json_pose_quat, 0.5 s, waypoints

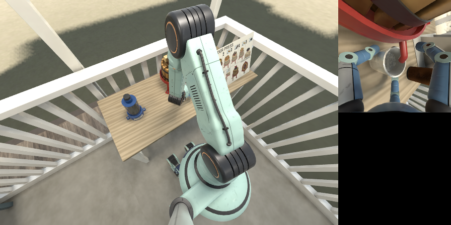R 417 -224 56, 43 -68 -59, -62 -70 36, 75, tips 0 -43 147, 48 28 147, -32 20 147. Base. Camera 28 175 714, 39 -25 -89, -54 -84 0
{"arm": {"position": [0.417, -0.224, 0.056], "rotation": [0.304, 0.858, -0.241, 0.336], "gripper": 0.075, "thumb": [0.000, -0.043, 0.147], "index": [0.048, 0.028, 0.147], "middle": [-0.032, 0.020, 0.147]}, "base": [0.000, 0.000, 0.000]}

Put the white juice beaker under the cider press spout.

{"arm": {"position": [0.416, -0.222, 0.063], "gripper": 0.081, "thumb": [0.000, -0.049, 0.147], "index": [0.041, 0.024, 0.147], "middle": [-0.043, 0.025, 0.146]}, "base": [0.000, 0.000, -0.001]}
